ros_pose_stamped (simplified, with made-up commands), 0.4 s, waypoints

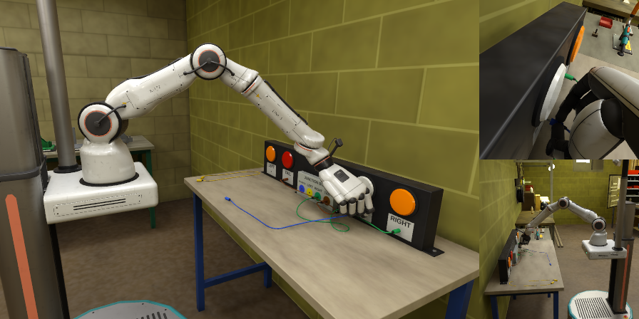R 790 -325 34, 38 6 -92, 4 -100 -5, 0, tips 26 52 154, 26 78 156, 9 64 89, -15 62 79, -31 60 72. Base. Camera 23 -972 452, 44 87 -24, 89 -45 1
pose: {position: {x: 0.7896, y: -0.3251, z: 0.0337}, orientation: {x: -0.980, y: -0.012, z: -0.195, w: 0.028}}
gripper: {position: 0.0000}
thumb: {thumb_x: 0.0257, thumb_y: 0.0522, thumb_z: 0.1541}
index: {index_x: 0.0264, index_y: 0.0777, index_z: 0.1564}
middle: {middle_x: 0.0092, middle_y: 0.0642, middle_z: 0.0889}
ring: {ring_x: -0.0149, ring_y: 0.0615, ring_z: 0.0787}
little: {little_x: -0.0314, little_y: 0.0596, little_z: 0.0717}
base: {forward: 0.0000, left: 0.0000, turn_left: 0.000}

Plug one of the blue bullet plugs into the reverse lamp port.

pose: {position: {x: 0.7897, y: -0.3250, z: 0.0225}, orientation: {x: -0.980, y: -0.010, z: -0.196, w: 0.028}}
gripper: {position: 0.0003}
thumb: {thumb_x: 0.0276, thumb_y: 0.0601, thumb_z: 0.1501}
index: {index_x: 0.0271, index_y: 0.0717, index_z: 0.1534}
middle: {middle_x: 0.0092, middle_y: 0.0641, middle_z: 0.0883}
ring: {ring_x: -0.0144, ring_y: 0.0612, ring_z: 0.0787}
little: {little_x: -0.0308, little_y: 0.0593, little_z: 0.0718}
base: {forward: 0.0001, left: 0.0000, turn_left: 0.000}
